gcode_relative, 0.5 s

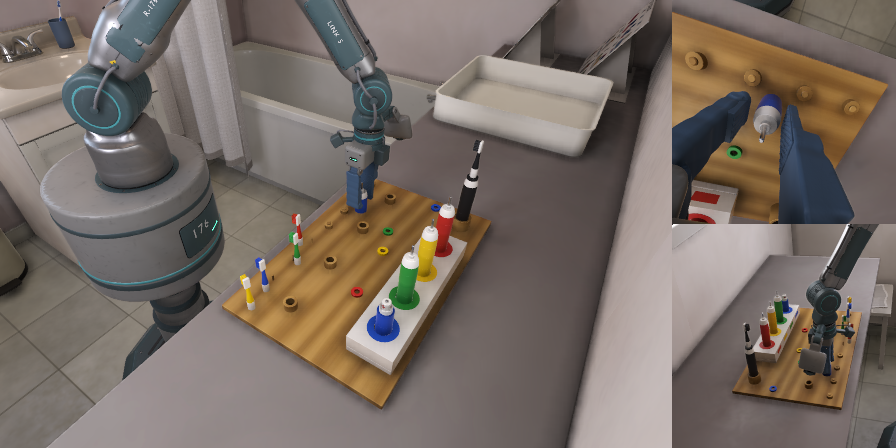R 516 154 48, 0 0 -100, 30 95 0, 38. Camera 666 -603 616, -21 73 -65, 96 28 0

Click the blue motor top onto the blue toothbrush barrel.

G91 G1 X-1.3 Y-1.5 Z-3.5 A-0.1 B0.1 C0.0 S0.2
